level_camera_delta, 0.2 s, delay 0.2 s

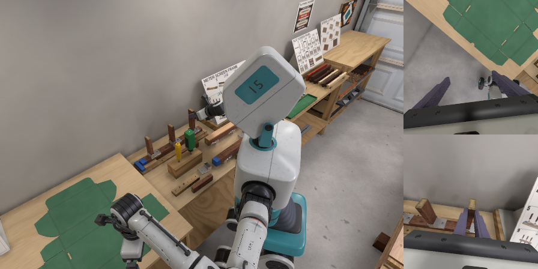R -58 835 1170, -56 57 59, 72 0 69, 18. L -184 779 339, 0 100 0, -2 0 100, 128. Base. Camera 1020, 0 64 77, 100 1 0

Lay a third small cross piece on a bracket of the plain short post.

R499516501504499504482 L500500500 B500500500
